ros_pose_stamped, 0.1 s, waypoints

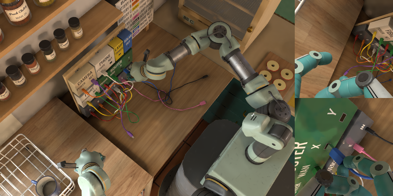R 647 -81 171, 63 0 -78, -78 -1 -63, 14, tips 0 27 100, 8 3 145, -8 3 146. L 485 338 298, 58 -27 -77, 70 -32 64, 41, tips 0 -29 102, 24 -14 147, -25 -14 146. Base. Camera 148 435 1333, 27 -36 -89, -77 -64 2
right_pose: {position: {x: 0.6472, y: -0.0812, z: 0.1712}, orientation: {x: -0.669, y: 0.665, z: -0.235, w: 0.235}}
right_gripper: {position: 0.0139}
right_thumb: {thumb_x: 0.0000, thumb_y: 0.0273, thumb_z: 0.1000}
right_index: {index_x: 0.0079, index_y: 0.0035, index_z: 0.1452}
right_middle: {middle_x: -0.0084, middle_y: 0.0028, middle_z: 0.1456}
left_pose: {position: {x: 0.4852, y: 0.3377, z: 0.2983}, orientation: {x: 0.791, y: 0.508, z: 0.184, w: 0.287}}
left_gripper: {position: 0.0411}
left_thumb: {thumb_x: 0.0000, thumb_y: -0.0287, thumb_z: 0.1022}
left_index: {index_x: 0.0245, index_y: -0.0145, index_z: 0.1466}
left_middle: {middle_x: -0.0248, middle_y: -0.0142, middle_z: 0.1462}
base: {forward: 0.0000, left: 0.0000, turn_left: 0.000}

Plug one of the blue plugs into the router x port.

right_pose: {position: {x: 0.6546, y: -0.0777, z: 0.1672}, orientation: {x: -0.670, y: 0.667, z: -0.229, w: 0.234}}
right_gripper: {position: 0.0003}
right_thumb: {thumb_x: 0.0000, thumb_y: 0.0282, thumb_z: 0.1007}
right_index: {index_x: -0.0013, index_y: 0.0024, index_z: 0.1406}
right_middle: {middle_x: 0.0011, middle_y: 0.0020, middle_z: 0.1412}
left_pose: {position: {x: 0.4849, y: 0.3378, z: 0.2985}, orientation: {x: 0.791, y: 0.507, z: 0.183, w: 0.289}}
left_gripper: {position: 0.0416}
left_thumb: {thumb_x: 0.0000, thumb_y: -0.0286, thumb_z: 0.1017}
left_index: {index_x: 0.0242, index_y: -0.0144, index_z: 0.1465}
left_middle: {middle_x: -0.0253, middle_y: -0.0145, middle_z: 0.1460}
base: {forward: 0.0005, left: 0.0000, turn_left: 0.001}
